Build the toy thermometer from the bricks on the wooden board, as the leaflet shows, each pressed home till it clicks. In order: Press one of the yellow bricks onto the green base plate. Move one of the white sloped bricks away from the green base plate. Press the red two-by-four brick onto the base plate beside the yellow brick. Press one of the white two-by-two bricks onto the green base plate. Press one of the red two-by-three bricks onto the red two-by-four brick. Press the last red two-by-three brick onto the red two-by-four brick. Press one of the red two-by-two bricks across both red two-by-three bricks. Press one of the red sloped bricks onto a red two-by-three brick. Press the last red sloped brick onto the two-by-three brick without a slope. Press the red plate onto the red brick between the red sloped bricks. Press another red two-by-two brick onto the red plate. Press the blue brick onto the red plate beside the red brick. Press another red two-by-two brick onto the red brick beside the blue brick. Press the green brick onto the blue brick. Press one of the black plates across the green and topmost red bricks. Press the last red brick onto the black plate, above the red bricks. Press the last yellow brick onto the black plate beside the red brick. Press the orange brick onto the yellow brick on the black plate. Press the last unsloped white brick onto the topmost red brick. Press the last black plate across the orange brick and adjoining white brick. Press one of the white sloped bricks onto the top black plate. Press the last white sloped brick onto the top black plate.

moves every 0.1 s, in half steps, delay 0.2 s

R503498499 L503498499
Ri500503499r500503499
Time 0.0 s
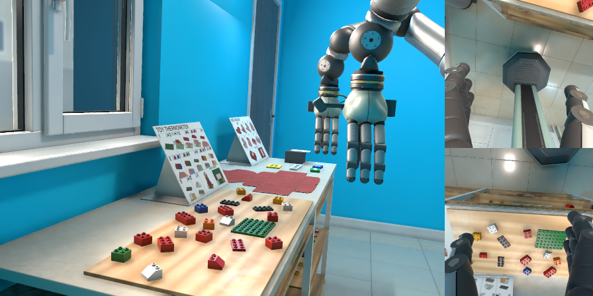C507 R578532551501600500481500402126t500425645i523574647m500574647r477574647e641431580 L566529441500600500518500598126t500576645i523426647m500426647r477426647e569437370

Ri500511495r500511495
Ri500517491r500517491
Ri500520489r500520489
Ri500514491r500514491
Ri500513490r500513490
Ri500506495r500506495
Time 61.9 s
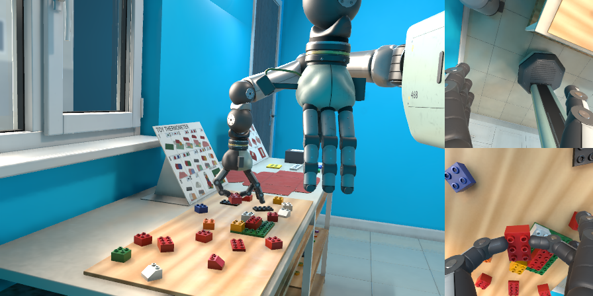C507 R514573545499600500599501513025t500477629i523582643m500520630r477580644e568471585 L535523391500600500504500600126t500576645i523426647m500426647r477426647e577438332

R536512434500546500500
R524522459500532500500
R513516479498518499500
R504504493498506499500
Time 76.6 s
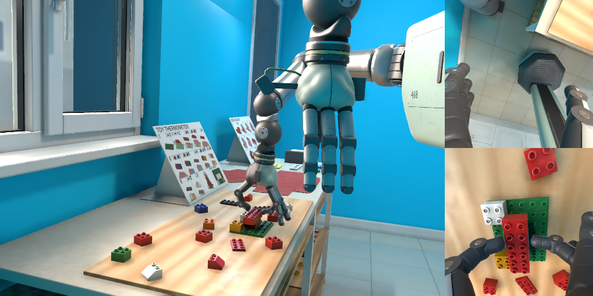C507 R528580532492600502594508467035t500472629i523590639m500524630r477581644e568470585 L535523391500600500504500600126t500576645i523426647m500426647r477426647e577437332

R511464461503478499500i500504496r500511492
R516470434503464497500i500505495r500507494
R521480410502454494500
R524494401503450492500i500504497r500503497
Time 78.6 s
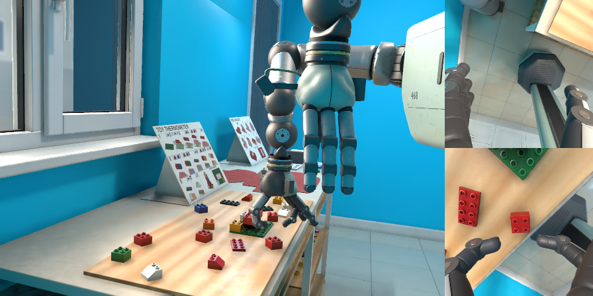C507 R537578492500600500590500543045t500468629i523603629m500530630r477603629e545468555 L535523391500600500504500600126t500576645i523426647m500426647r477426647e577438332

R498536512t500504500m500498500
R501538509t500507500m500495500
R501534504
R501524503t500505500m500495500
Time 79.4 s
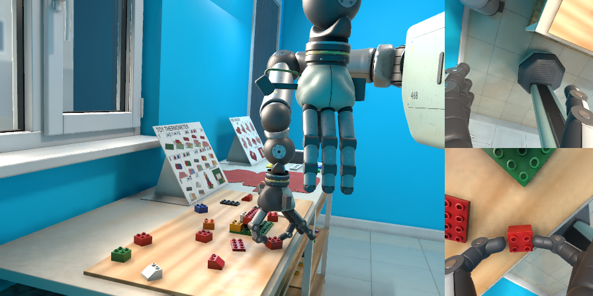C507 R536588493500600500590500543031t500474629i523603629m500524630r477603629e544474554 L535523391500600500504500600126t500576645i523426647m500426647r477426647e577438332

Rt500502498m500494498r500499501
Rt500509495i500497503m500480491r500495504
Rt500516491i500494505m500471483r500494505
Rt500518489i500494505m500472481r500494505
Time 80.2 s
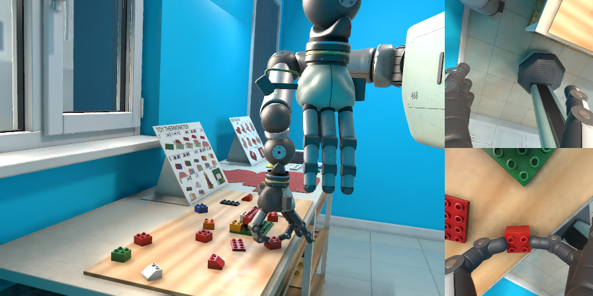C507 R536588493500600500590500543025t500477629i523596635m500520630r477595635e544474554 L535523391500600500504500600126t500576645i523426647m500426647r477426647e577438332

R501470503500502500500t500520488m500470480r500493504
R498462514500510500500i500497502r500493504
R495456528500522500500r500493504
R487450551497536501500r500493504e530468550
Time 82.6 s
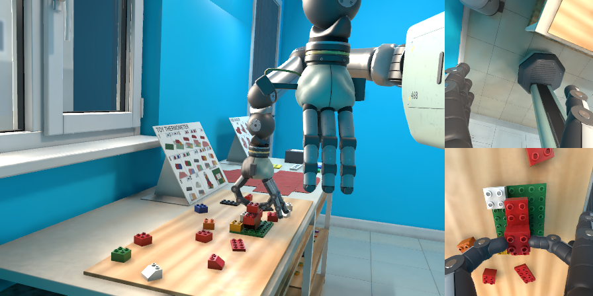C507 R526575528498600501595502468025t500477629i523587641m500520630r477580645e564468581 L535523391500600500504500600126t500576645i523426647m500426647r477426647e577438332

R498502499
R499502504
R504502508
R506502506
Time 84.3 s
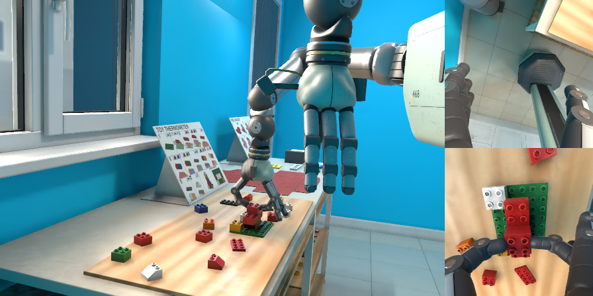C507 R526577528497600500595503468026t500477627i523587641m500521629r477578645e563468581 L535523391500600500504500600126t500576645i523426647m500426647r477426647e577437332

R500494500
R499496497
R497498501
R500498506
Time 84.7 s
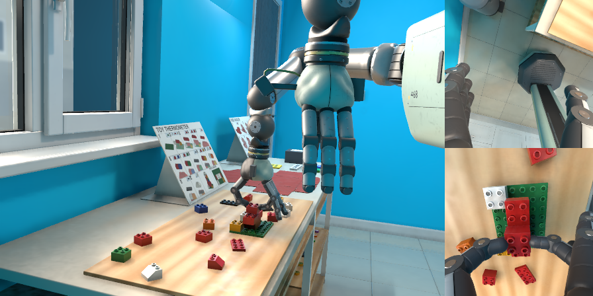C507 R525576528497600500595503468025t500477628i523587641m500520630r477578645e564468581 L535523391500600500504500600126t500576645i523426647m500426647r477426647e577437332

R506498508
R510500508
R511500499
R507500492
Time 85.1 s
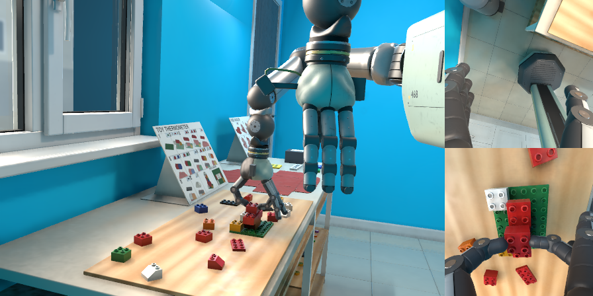C507 R526576529497600500595503468025t500477628i523587641m500520630r477578645e564467581 L535523391500600500504500600126t500576645i523426647m500426647r477426647e577437332

R501500492
R496502494
R496512501
R501520504
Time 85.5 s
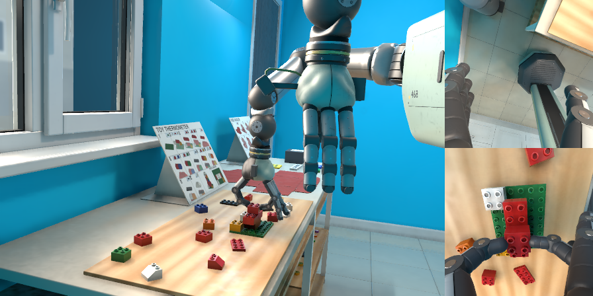C507 R526576528497600500595503468025t500477628i523587641m500520630r477578645e564468581 L535523391500600500504500600126t500576645i523426647m500426647r477426647e577437332

R503522505
hold
hold
hold
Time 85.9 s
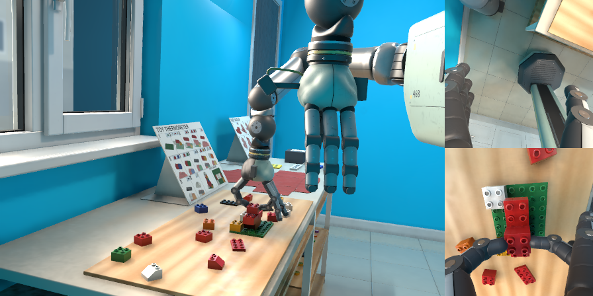C507 R526577528497600500595503468026t500477627i523587641m500520629r477578645e564468581 L536523391500600500504500600126t500576645i523426647m500426647r477426647e577437332

R503508505
R503498505
R503490505
R503480503
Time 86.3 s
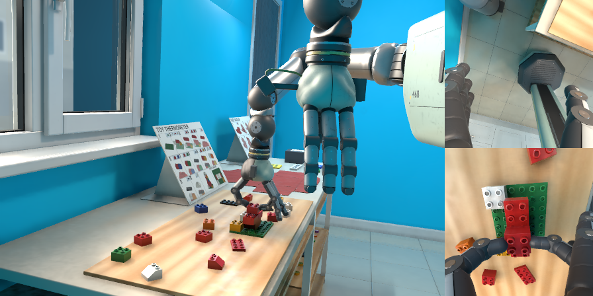C507 R526577528497600500595503468026t500477627i523587641m500520629r477578645e564468581 L535523391500600500504500600126t500576645i523426647m500426647r477426647e577437332

R503468499
R503462497e499476496
R503474497
hold
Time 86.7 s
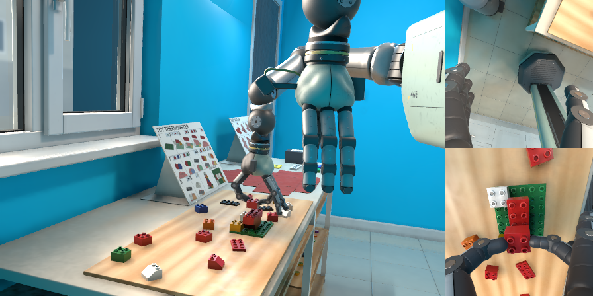C507 R526572528497600500595503468025t500477628i523587641m500520630r477578645e565466582 L535523391500600500504500600126t500576645i523426647m500426647r477426647e577437332

hold
hold
R503514503
R503526503497500501500
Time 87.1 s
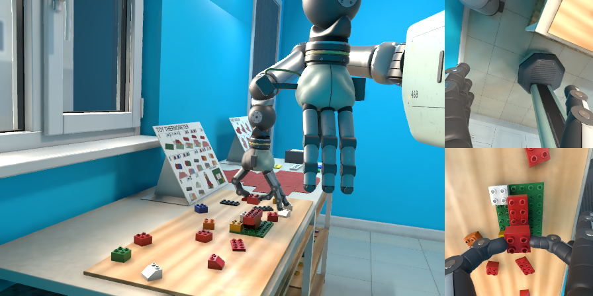C507 R526570528497600501595503468025t500477628i523587641m500520630r477578645e565464582 L535523391500600500504500600126t500576645i523426647m500426647r477426647e577437332

R502524501
R502518501
R502514501
R502512501
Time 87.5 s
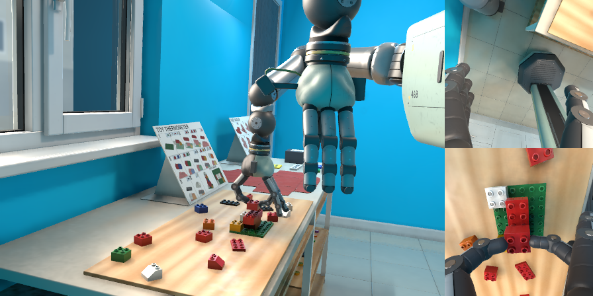C507 R526574528497600499595503468025t500477628i523587641m500520630r477578645e565466582 L535523391500600500504500600126t500576645i523426647m500426647r477426647e577437332

R501506498
R501502496
R498502499t500519490m500470479r500499500
R499502504
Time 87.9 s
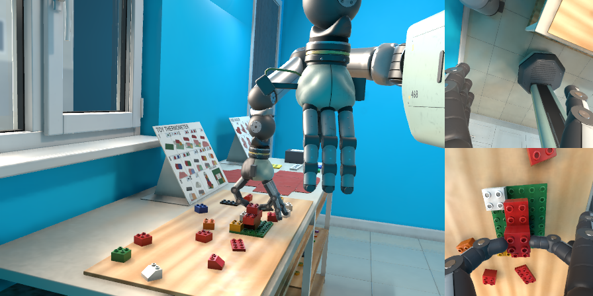C507 R526576528497600499595503468025t500477628i523587641m500520630r477578645e564468582 L535523391500600500504500600126t500576645i523426647m500426647r477426647e577437332

R501502504
R504502506
R506502502
R507502498
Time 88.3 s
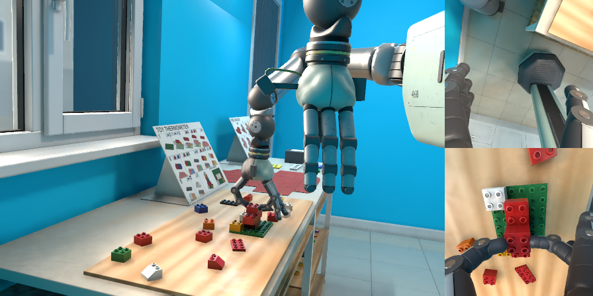C507 R526576528497600499595503468025t500477628i523587641m500520630r477577645e564468582 L535523391500600500504500600126t500576645i523426647m500426647r477426647e577437332

R503502497
R501506496
R503514499
R502522501
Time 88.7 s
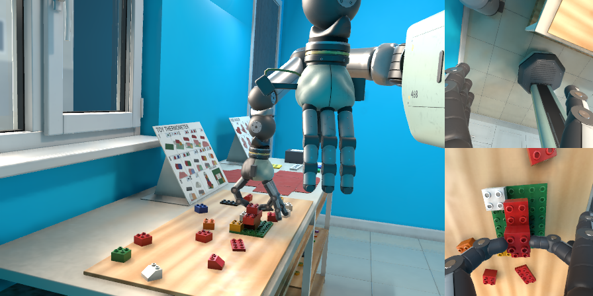C507 R526576528497600499595503468025t500477628i523587641m500520630r477577645e564468582 L535523391500600500504500600126t500576645i523426647m500426647r477426647e577437332

R501522503
hold
hold
R504516501
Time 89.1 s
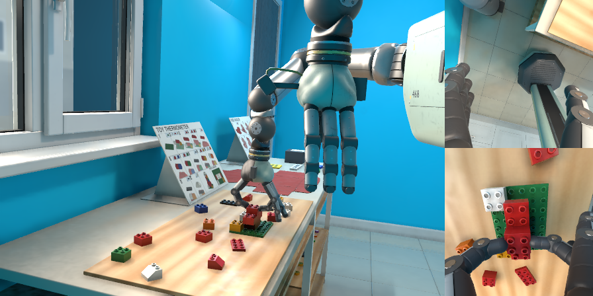C507 R526578528496600499595503468026t500477627i523587641m500520629r477577645e564469582 L535523391500600500504500600126t500576645i523426647m500426647r477426647e577437332

Rt500515493i500501499m500476487
R504508501t500505498i500501500m500490497
R504500501t500499500m500499501
R502498501i500501499m500500501
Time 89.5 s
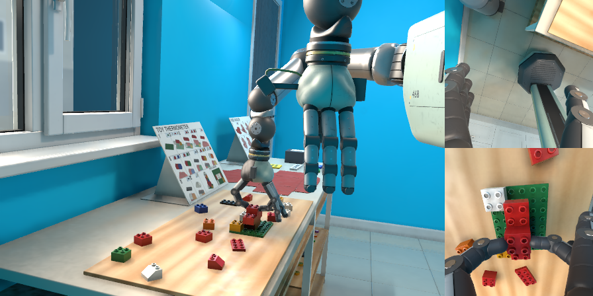C507 R526578528496600499595503468026t500477627i523586642m500520629r477577645e564469582 L535523391500600500504500600126t500576645i523426647m500426647r477426647e577437332

Rt500499500m500501500
Rt500499500
Rt500497500i500502499m500503499r500502499
R502494501t500492501i500505497m500508500r500509495
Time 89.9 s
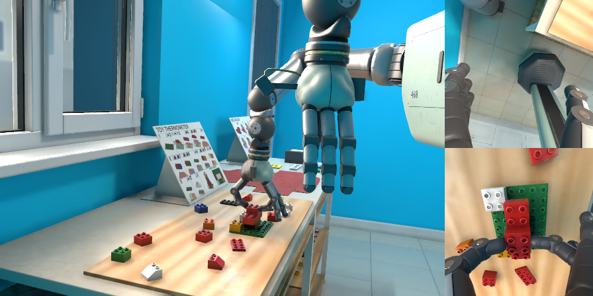C507 R526577528497600499595503468029t500475627i523586641m500522630r477577645e564469582 L535523391500600500504500600126t500576645i523426647m500426647r477426647e577437332

R502486501t500490502i500511493m500510500r500514493
R502478501t500494502m500506501r500518490
R503472503500502500500t500498501r500513492
R504464514498508499500i500504496r500511492
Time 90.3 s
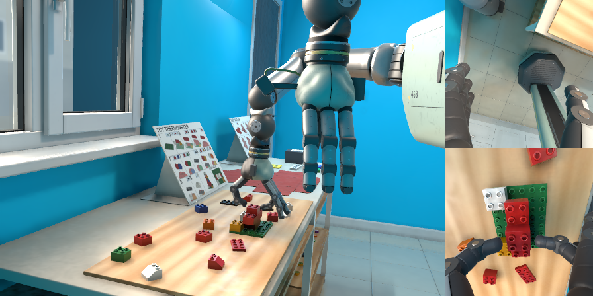C507 R526576528497600499595503468043t500469628i523593637m500529630r477587640e565468582 L535523391500600500504500600126t500576645i523426647m500426647r477426647e577437332

R503460530498516499500i500504497r500507494
R501464559500530500500e542482533
R504472583500542500500i500505496r500502498e555488539
R504480596498550499500r500503497e560500541
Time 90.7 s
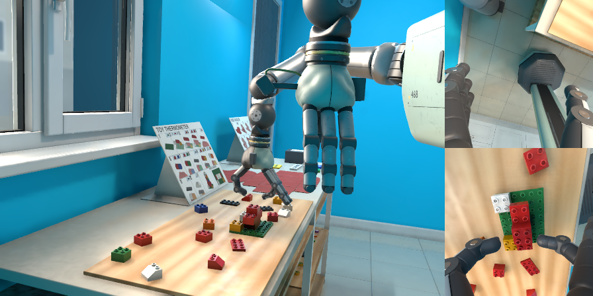C507 R526568533497600499591503459045t500468629i523596635m500530631r477601631e569465585 L535523391500600500504500600126t500576645i523426647m500426647r477426647e577437332

R503488598498556499500i500504496e558508536
R502496602500560500500i500503497e551508530
R502500597500558500500i500503497
R501502599498558499500i500503498
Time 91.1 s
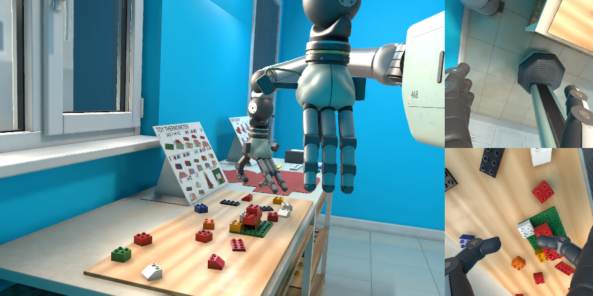C507 R526564554497600499568502427045t500468629i523600632m500530631r477600632e582464594 L535523391500600500504500600126t500576645i523426647m500426647r477426647e577437332

R504506596499556497500
R504508596501556498500i500503497
R502512595500556500500
R502516595500558500500
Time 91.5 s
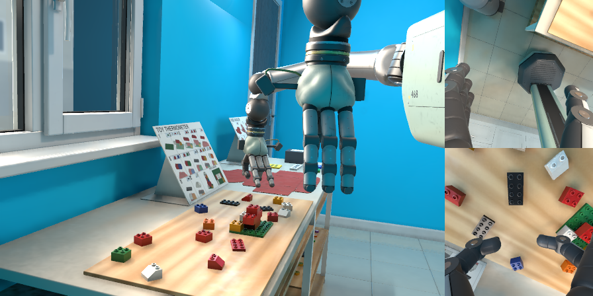C507 R526566577498600499530500404045t500468629i523601631m500530631r477600632e592467599 L535523391500600500504500600126t500576645i523426647m500426647r477426647e577437332

R502520595501558498500
R502528591501552498500e491504497
R501534580501548498500
R501534553500534500500
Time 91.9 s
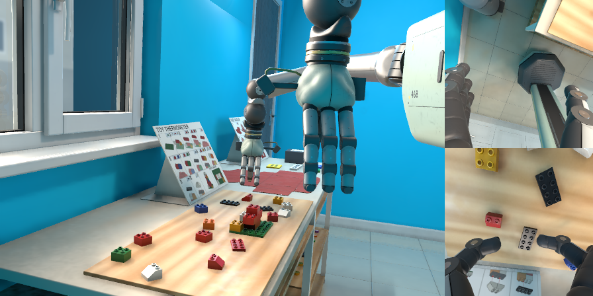C507 R526570598499600500486499401045t500468629i523603629m500530631r477600632e596470601 L535523391500600500504500600126t500576645i523426647m500426647r477426647e577437332

R503532528500520500500
R503518511502508501500
R502504501502502501500
R503498499
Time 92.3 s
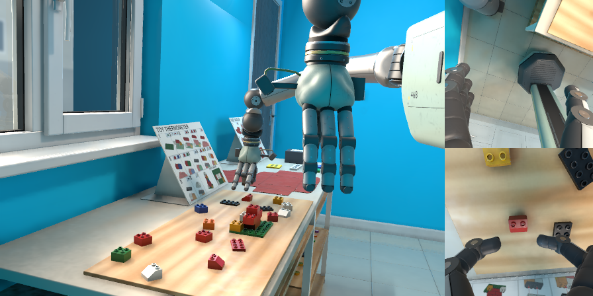C507 R526577608500600499465499406045t500468629i523603629m500530631r477600632e593472600 L535523391500600500504500600126t500576645i523426647m500426647r477426647e577437332

hold
R503500499
R503516499
R503534499t500504500m500498500r500503497
R501538498t500507500m500495500
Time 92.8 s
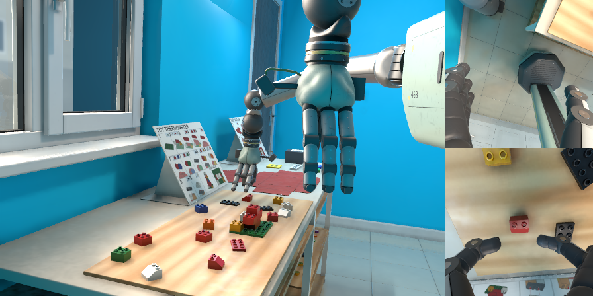C507 R527578609500600500464500407045t500468629i523603629m500530631r477600632e592472599 L535523391500600500504500600126t500576645i523426647m500426647r477426647e577437332

R501532498
R503522499m500495500
R503514499t500503500m500495500
Rt500502500m500495500
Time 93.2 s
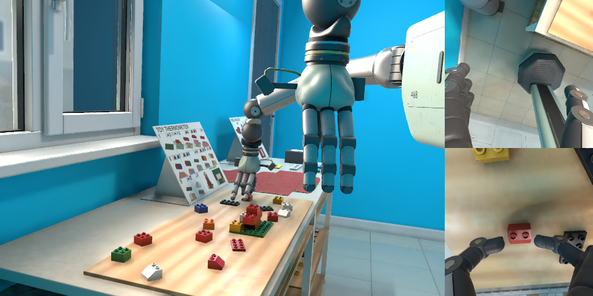C507 R527586609500600500464500407037t500472629i523603629m500527630r477599632e590475598 L535523391500600500504500600126t500576645i523426647m500426647r477426647e577437332

Rt500502500m500495500
Rt500503500m500498500
Rt500502498i500499501m500494497r500503497
Rt500510494i500495504m500483490r500500499
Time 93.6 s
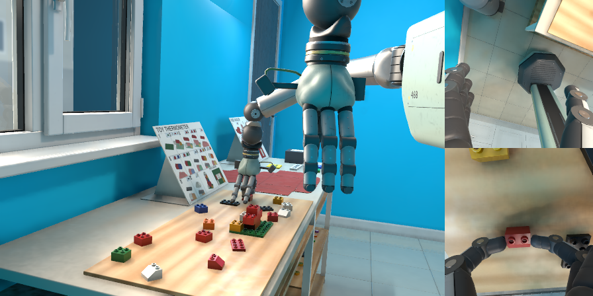C507 R527588609500600500464500407029t500475629i523603629m500522631r477599632e589476598 L535523391500600500504500600126t500576645i523426647m500426647r477426647e577437332

Rt500517490i500494505m500473482r500497502
Rt500518489i500494505m500472482r500495504
Rt500519490i500494505m500471482r500495504
R503494499i500494505r500495504
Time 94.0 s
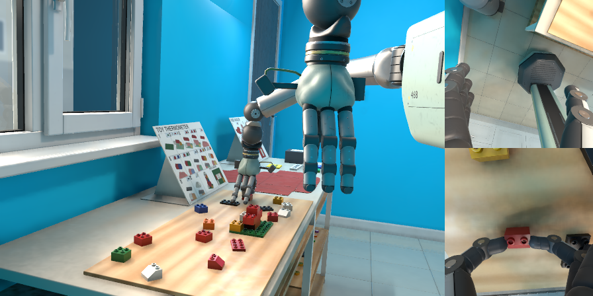C507 R527588609500600500464500407026t500476628i523599632m500520629r477597634e589476598 L535523391500600500504500600126t500576645i523426647m500426647r477426647e577437332

R502488501i500493505m500470481r500495504
R502480501t500519489i500493504
R501472496i500493504r500497502
R502460482500494500500i500493504
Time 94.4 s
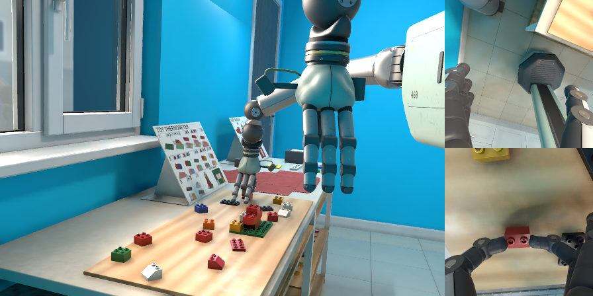C507 R527587609500600500464500407025t500477629i523593637m500520630r477592638e590476598 L535523391500600500504500600126t500576645i523426647m500426647r477426647e577437332

R501450465500484500500i500493504
R500448437500470500500i500493504r500499501
R497450413500458500500e499476497
R497456400500450500500
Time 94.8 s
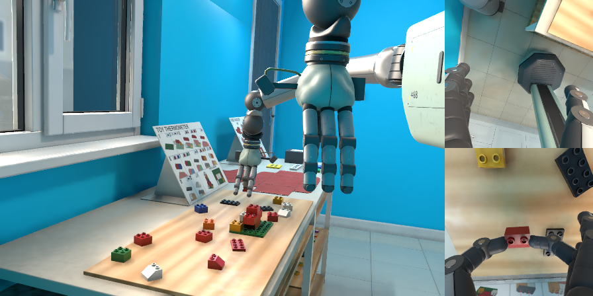C507 R526578603499600500472499404025t500477629i523583643m500520630r477589640e593473600 L535523391500600500504500600126t500576645i523426647m500426647r477426647e577437332

R497464394501444498500
R498470392501440498500
R497474394500442500500
R497478394500442500500e458480480
